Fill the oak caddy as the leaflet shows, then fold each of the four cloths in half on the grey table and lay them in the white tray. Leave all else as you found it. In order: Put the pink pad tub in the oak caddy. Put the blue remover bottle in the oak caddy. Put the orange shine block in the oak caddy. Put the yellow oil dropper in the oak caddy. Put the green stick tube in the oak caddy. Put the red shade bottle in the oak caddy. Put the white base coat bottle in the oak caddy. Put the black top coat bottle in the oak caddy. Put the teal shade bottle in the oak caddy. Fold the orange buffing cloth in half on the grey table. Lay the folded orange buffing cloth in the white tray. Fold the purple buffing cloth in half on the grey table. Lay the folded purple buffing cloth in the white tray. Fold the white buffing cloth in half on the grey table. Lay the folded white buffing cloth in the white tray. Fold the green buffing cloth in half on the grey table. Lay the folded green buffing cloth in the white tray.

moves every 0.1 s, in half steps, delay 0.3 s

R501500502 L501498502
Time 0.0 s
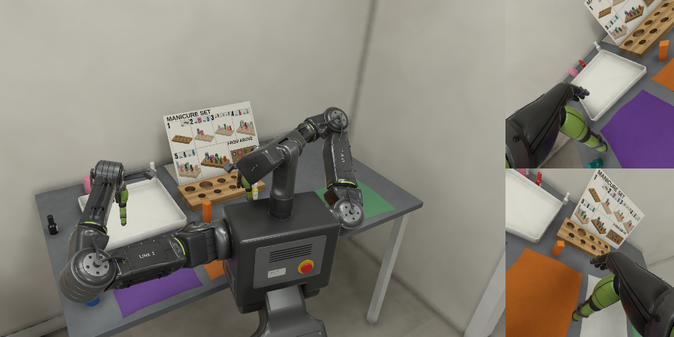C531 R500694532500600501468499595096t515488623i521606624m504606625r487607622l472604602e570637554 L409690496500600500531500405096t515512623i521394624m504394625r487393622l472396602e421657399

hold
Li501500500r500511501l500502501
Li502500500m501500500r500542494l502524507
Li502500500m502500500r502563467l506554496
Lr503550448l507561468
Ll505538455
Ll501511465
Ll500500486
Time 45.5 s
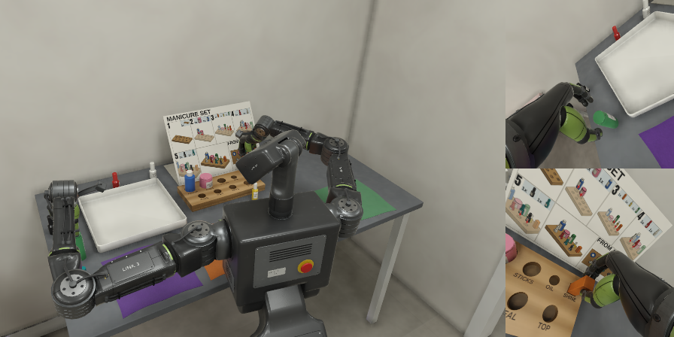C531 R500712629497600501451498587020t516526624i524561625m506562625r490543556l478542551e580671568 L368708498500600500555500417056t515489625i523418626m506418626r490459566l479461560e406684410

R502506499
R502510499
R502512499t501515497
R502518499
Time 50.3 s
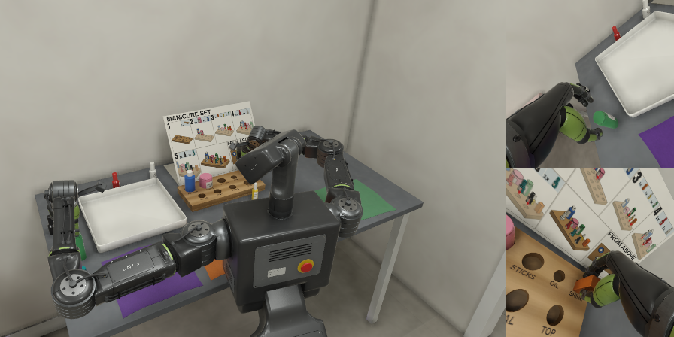C531 R499722628507600507452497588020t515526625i524561625m506562626r490543556l478542551e576673569 L368708498500600500555500417056t515489625i523418626m506418626r490459566l479461560e406684410

Rt502511497i499493497m499496498
Rt501504499i500498499m500499499
Rt500499500i500501500m500501500
Rt500497500i500503500m500504500
Rt500495500i500505500m500505500
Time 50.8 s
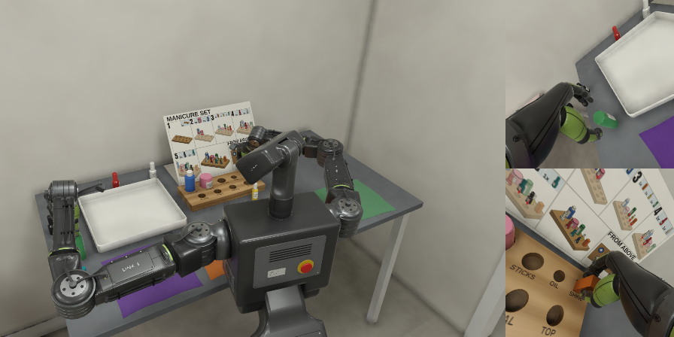C531 R499722628507600507452497588020t515526625i524561625m506562626r490543556l478542551e576673569 L368708498500600500555500417056t515489625i523418626m506418626r490459566l479461560e406684410

Rt500488500i500515500m500514500r500498504l501498503
Rt500493500i500513500m500511500r500499503l501497504
Rt500497500i499508500r500498507l500499503
Rr500500504l501498503
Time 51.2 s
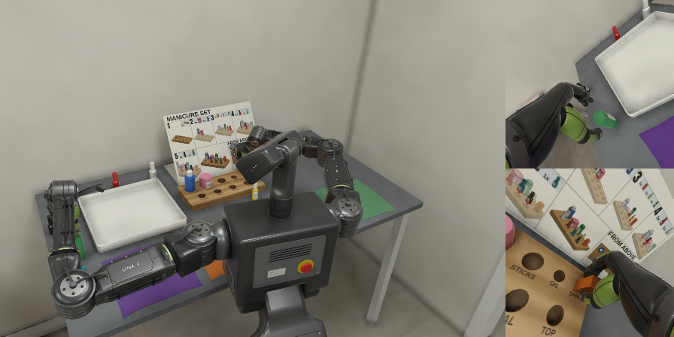C531 R499722628507600507452497588027t515523625i524564625m506566625r490543556l478542551e576673569 L368708498500600500555500417056t515489625i523418626m506418626r490459566l479461560e406684410

Rt500502500r500500502l501498503
Rr500500502l501498503
Rl500500502
Rr500500502
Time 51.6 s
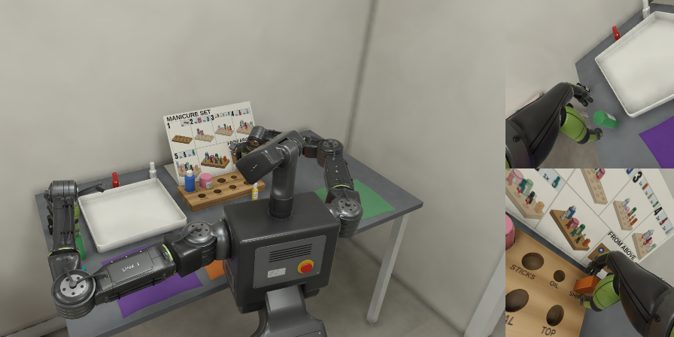C531 R499722628507600507452497588045t515516625i524576625m506576625r490541561l478540555e576673569 L368708498500600500555500417056t515489625i523418626m506418626r490459566l479461560e406684410

Rr500500502l500501501
hold
R502494499r500499501l500501501
R502476499r500499501l500500501
R503452498
R506432490500496500500
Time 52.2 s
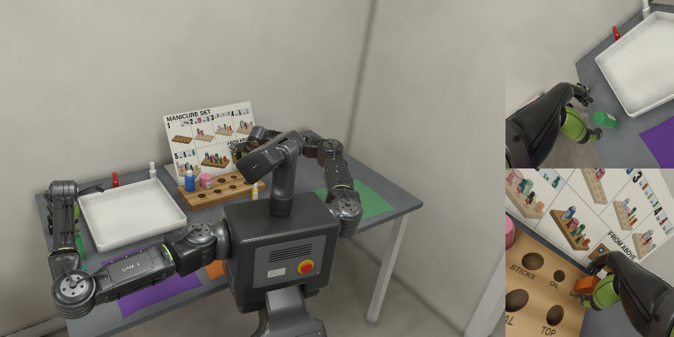C531 R499722628507600507452497588044t515517625i523576625m506577625r490541565l479539559e576673569 L368708498500600500555500417056t515489625i523418626m506418626r490459566l479461560e406684410

R511424475498492501500
R519446445497482502500
R526474420495472503500e568488490
R531492410493468504500e576496488
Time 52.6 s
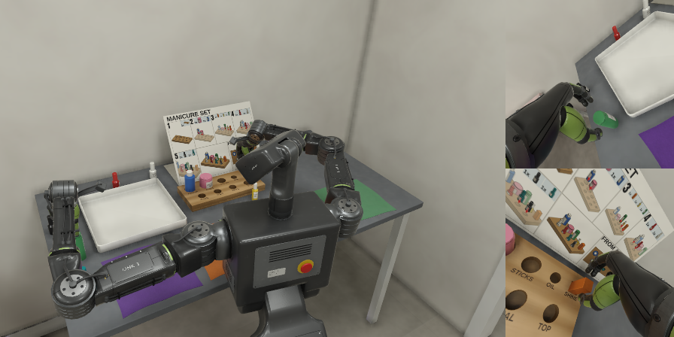C531 R499713627507600507451497587044t515517625i523576625m506577625r490540566l478539560e577669568 L368708498500600500555500417056t515489625i523418626m506418626r490459566l479461560e406684410

R530496409491468505500e573502486
R530498409491468505500
R529502410493468504500
R525516423493474504500
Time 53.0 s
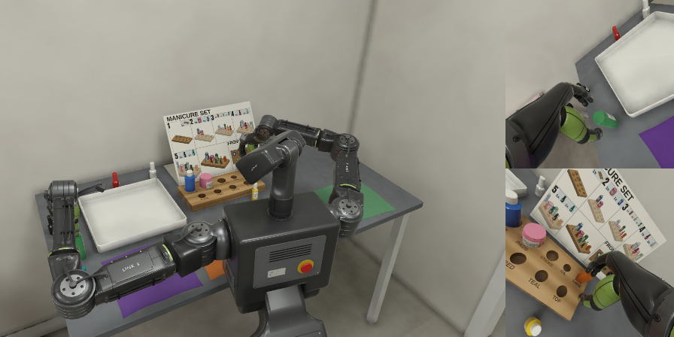C531 R503706613504600505437499577044t515517625i523576625m506577625r490540566l478539560e590666566 L368708498500600500555500417056t515489625i523418626m506418626r490459566l479461560e406684410

R518532443495482503500
R512536468496490500500
R505532488
R502520496498500501500
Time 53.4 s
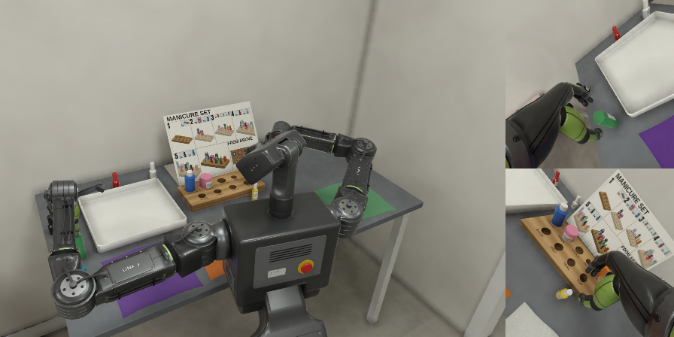C531 R509707594500600502421499562044t515517625i523576625m506577625r490540566l478539560e603669563 L368708498500600500555500417056t515489625i523418626m506418626r490459566l479461560e406684410

R502506499
hold
hold
R501508502
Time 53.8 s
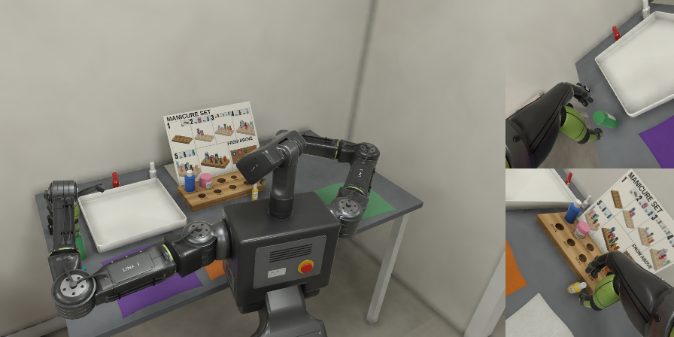C531 R510714590500600500419500558044t515517625i523576625m506577625r490540566l478539560e606672562 L368708498500600500555500417056t515489625i523418626m506418626r490459566l479461560e406684410

R500516504
R500526504e497504502
R501530506500498500500
R502534503
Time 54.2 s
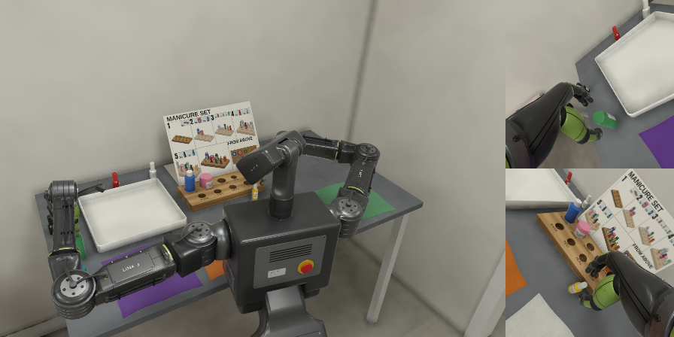C531 R510715590500600500419500558044t515517625i523576625m506577625r490540566l478539560e606672563 L368708498500600500555500417056t515489625i523418626m506418626r490459566l479461560e406684410

R501536502
R502532499
R502526499
R503520501
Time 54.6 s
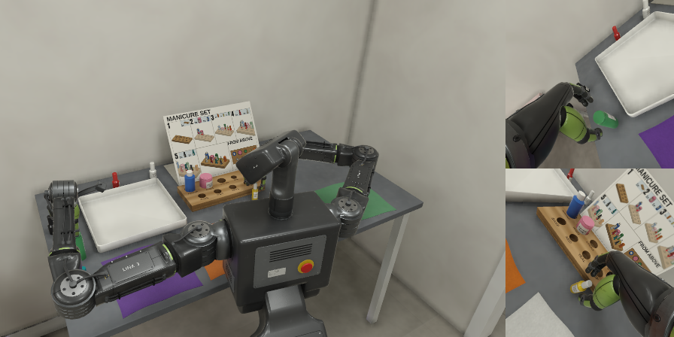C531 R510721591500600500418500558044t515517625i523576625m506577625r490540566l478539560e606675563 L368708498500600500555500417056t515489625i523418626m506418626r490459566l479461560e406684410

R503512501
R502506499
hold
hold
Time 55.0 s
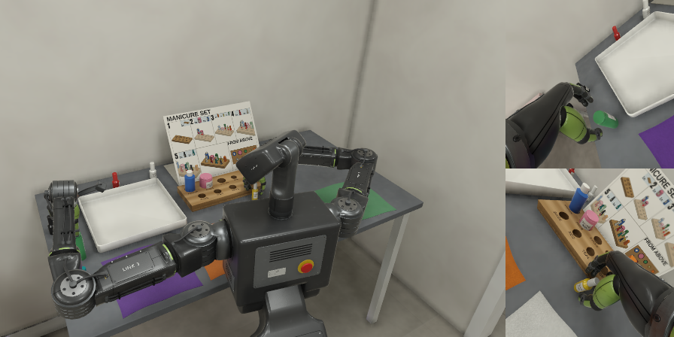C531 R510728591500600500418500558044t515517625i523576625m506577625r490540566l478539560e606678563 L368708498500600500555500417056t515489625i523418626m506418626r490459566l479461560e406684410

hold
Rt500505500i500495500m500495500
hold
Rt500505500i500495500m500495500
Rt500505500i500495500m500495500
Rt499505500i500495500m500495500
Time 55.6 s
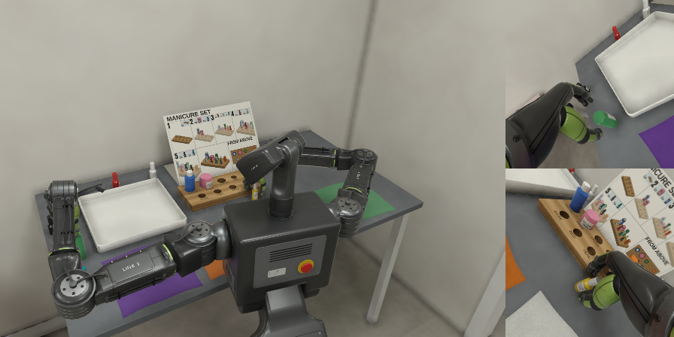C531 R510728591500600500418500558042t515518625i523575625m506576625r490540566l478539560e606678563 L368708498500600500555500417056t515489625i523418626m506418626r490459566l479461560e406684410

Rt499505500i500495500m500495500
Rt500505500i500495500m500495500
Rt500505500i500495500m500495500
Rt500505500i500495500m500495500
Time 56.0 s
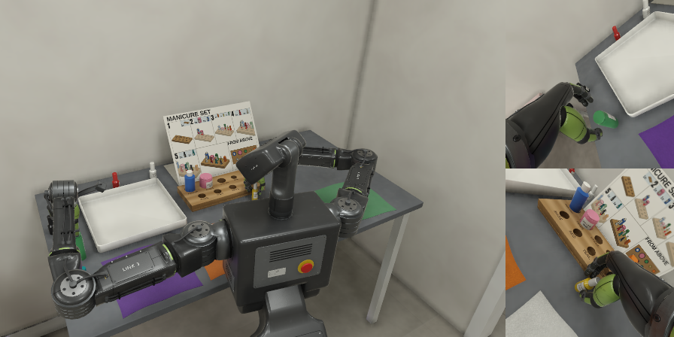C531 R510728591500600500418500558028t515525625i523568625m506569626r490540566l478539560e606678563 L368708498500600500555500417056t515489625i523418626m506418626r490459566l479461560e406684410

Rt500500499i500495500m500499500
Rt500505499i500499500m500498499
Rt501511497i500497499m500496498r500500498l501501498
Rt502516496i499496498m500494497r500500497
